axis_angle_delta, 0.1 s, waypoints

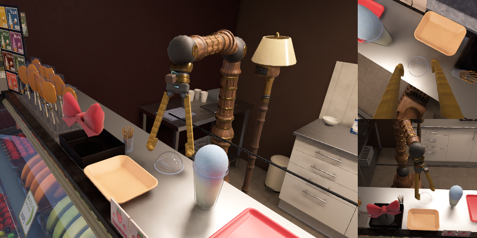R 659 249 66, 24 19 -95, 61 -79 0, 106. Camera 1145 776 466, -65 -66 -38, -74 67 8

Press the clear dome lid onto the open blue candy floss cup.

position: 0.0 0.0 -2.4; rotation: 0.19 -0.64 -0.74 1.4
